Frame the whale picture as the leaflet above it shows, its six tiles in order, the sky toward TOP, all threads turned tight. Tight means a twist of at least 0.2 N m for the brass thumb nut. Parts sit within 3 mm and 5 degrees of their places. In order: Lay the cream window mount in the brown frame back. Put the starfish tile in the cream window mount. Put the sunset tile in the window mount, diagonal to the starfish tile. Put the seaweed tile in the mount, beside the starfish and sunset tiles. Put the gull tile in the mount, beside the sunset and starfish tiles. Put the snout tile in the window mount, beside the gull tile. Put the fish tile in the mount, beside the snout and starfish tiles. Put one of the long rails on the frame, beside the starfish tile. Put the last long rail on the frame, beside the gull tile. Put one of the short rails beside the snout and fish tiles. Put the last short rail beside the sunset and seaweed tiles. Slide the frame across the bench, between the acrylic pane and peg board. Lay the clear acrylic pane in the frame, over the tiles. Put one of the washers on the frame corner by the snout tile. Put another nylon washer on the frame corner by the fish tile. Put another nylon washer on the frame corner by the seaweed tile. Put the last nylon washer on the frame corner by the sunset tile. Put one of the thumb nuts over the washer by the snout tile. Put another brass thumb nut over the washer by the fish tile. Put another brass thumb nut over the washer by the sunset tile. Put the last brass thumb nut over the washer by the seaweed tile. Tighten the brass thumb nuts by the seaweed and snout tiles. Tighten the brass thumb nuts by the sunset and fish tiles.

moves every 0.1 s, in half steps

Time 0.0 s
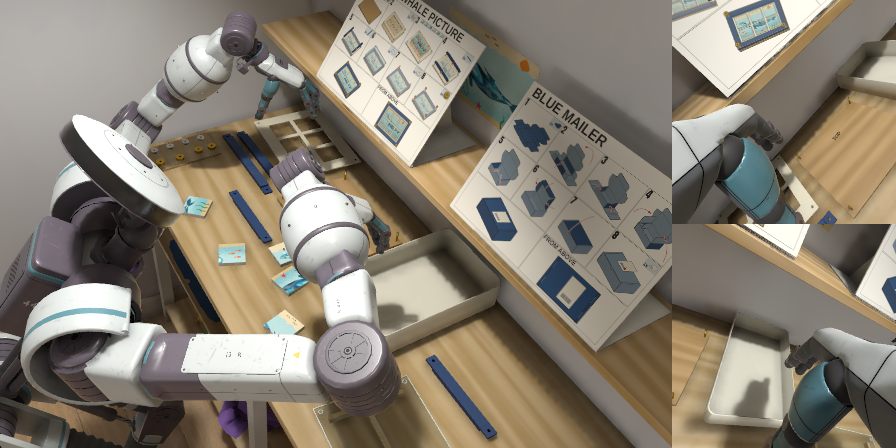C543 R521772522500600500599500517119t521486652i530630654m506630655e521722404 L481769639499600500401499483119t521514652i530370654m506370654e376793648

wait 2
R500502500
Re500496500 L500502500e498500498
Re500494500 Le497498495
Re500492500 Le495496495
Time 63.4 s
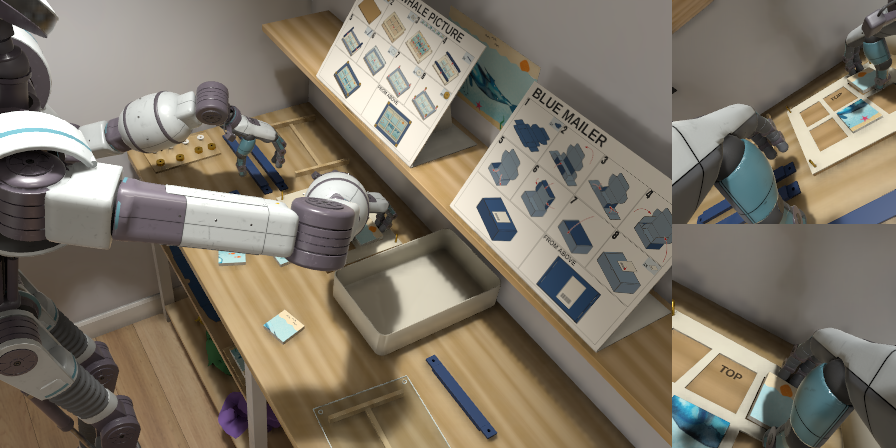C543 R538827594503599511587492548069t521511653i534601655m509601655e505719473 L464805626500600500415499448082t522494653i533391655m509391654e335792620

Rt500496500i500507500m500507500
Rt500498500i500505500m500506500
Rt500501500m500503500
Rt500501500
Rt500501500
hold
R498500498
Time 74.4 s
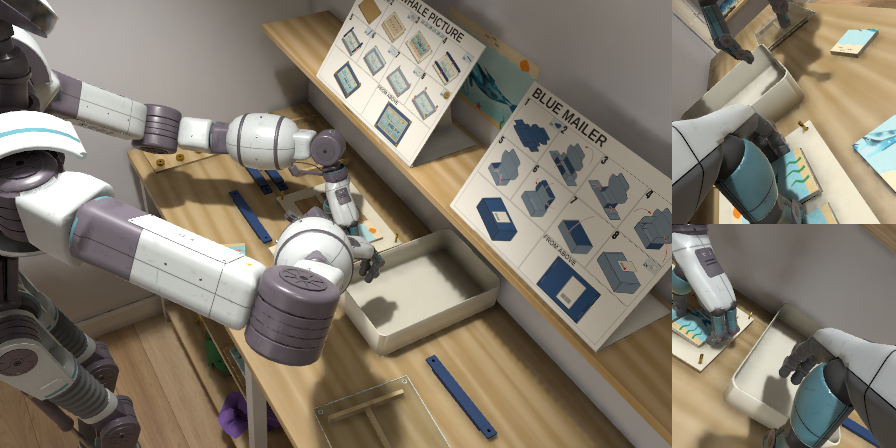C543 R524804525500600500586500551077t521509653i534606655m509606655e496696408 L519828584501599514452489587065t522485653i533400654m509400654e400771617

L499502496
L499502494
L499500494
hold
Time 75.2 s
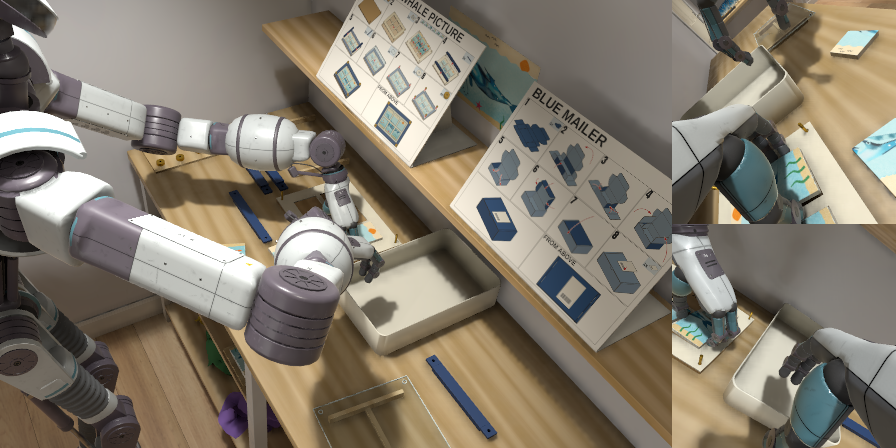C543 R524804525500600500586500551077t521509653i534606655m509606655e496696408 L519828582501599514452489587065t521485653i533400654m509400654e399771616

Lt500493500i500503500m500503500
Lt500501500i500499500m500499500
hold
Li500499500m500499500
Lt500501500i500499500m500499500
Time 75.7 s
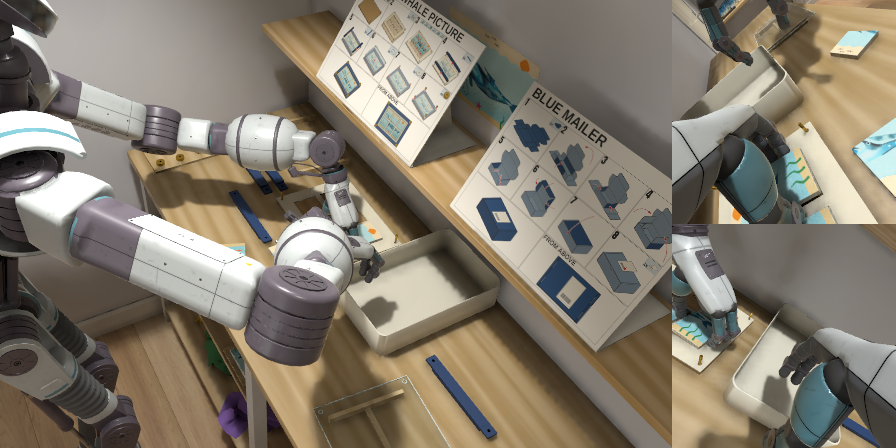C543 R524804525500600500586500551077t521509653i534606655m509606655e496696408 L519828582501599514452489587068t521487653i534399654m509399654e399771616

Lt500502500i500497500m500498500
Lt500504500i500494500m500496500
hold
Lt500502500i500495500
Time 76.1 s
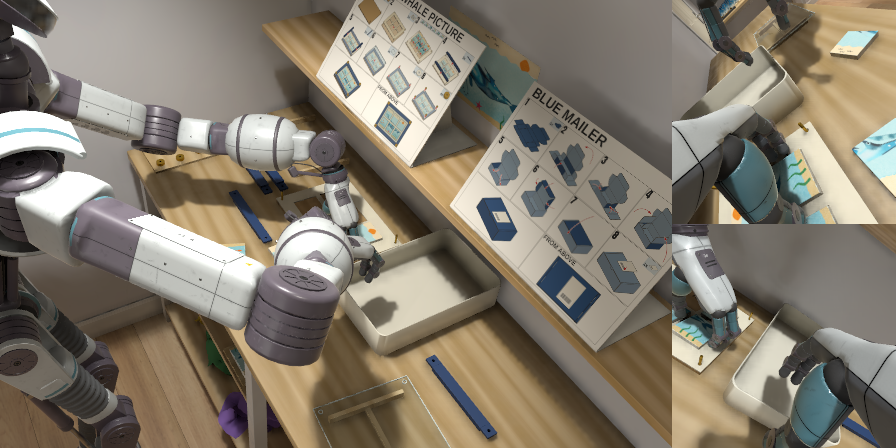C543 R524804525500600500586500551077t521509653i534606655m509606655e496696408 L519828582501599514452489587075t521490653i534395654m509395654e399771617

Li500496500
L502502498
hold
Li499499500
L500502498
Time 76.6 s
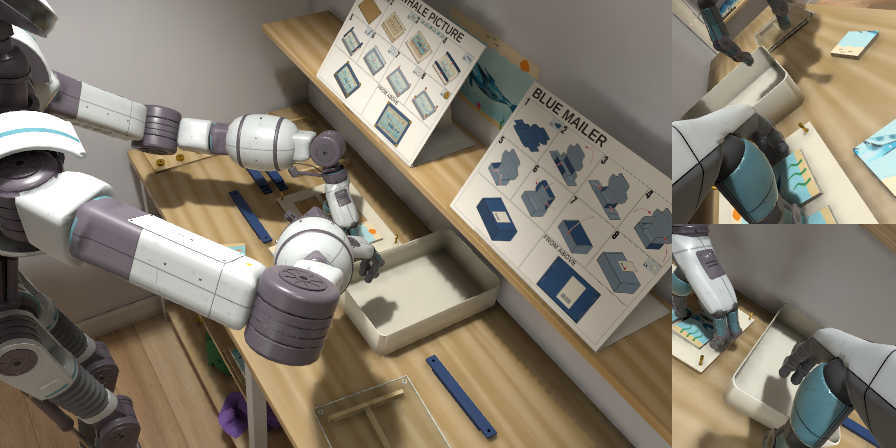C543 R524804525500600500586500551077t521509653i534606655m509606655e496696408 L519828582501599513452489587077t521491653i533393654m509394654e400771616

L501502496
L503502496
L503498496i501499500
L502494498i501499500
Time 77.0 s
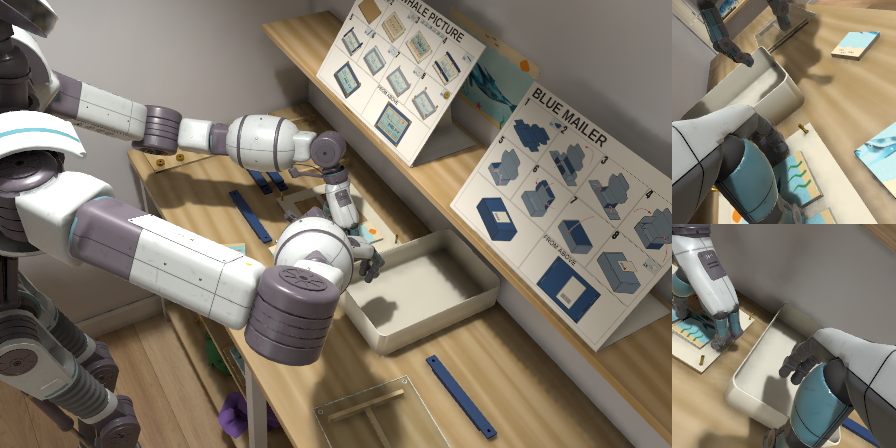C543 R524804525500600500586500551077t521509653i534606655m509606655e496696408 L519828581501599513452489587077t521491653i533393654m509394654e400771616

L502476498i501500500
L500456500i500501500
L500448500t500499500i500501500
L498458500
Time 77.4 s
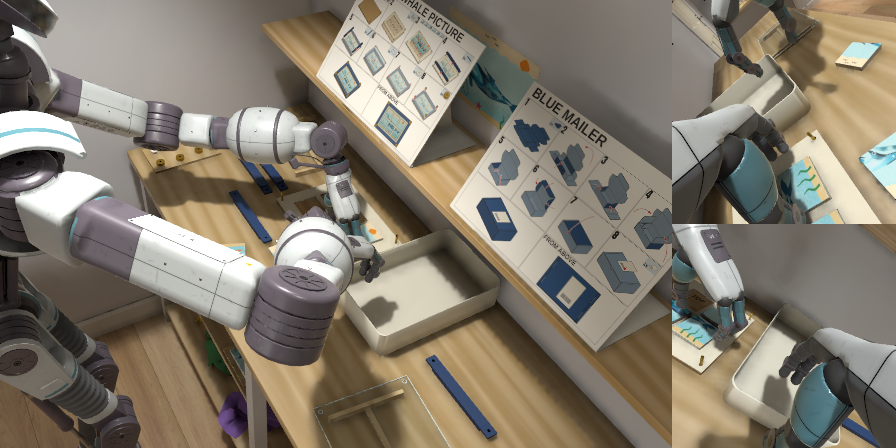C543 R524804525500600500586500551077t521509653i534606655m509606655e496696408 L520819581502599514452489587077t521491653i533393654m509394654e401769618

L498474500m500499500
L500490502500502502500
hold
hold
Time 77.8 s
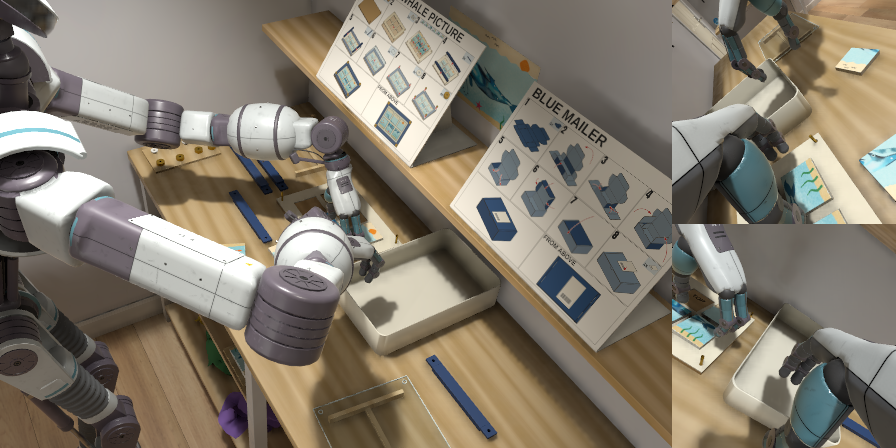C543 R524804525500600500586500551077t521509653i534606655m509606655e496696408 L520817581501599514453489587077t521490653i533393654m509394654e401768618

L502510502492498501500t500501500i500499500m500498500
L501520504484498501500t500503500i500497500m500497500
L501532506481498503500
L503534507484498501500
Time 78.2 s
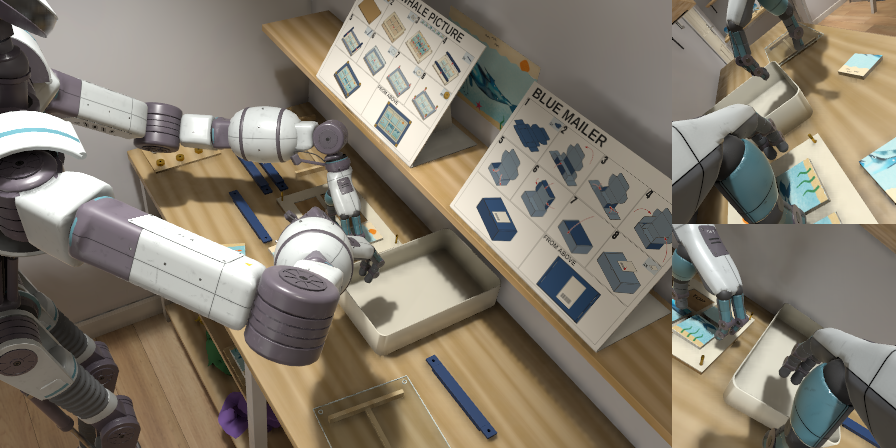C543 R524804525500600500586500551077t521509653i534606655m509606655e496696408 L520822582500600503451497587081t521493653i533391654m509391654e401770617

L501532504490500500500
L500526502
L500518500
L500512500
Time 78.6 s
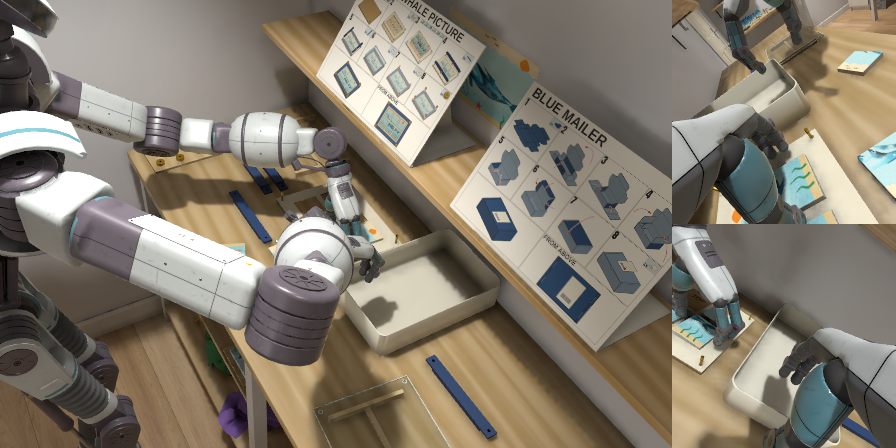C543 R524804525500600500586500551077t521509653i534606655m509606655e496696408 L520827582500600500452500587082t521493653i533391654m509391654e401771615

L500506500
L502502498
L503502496
L503500496
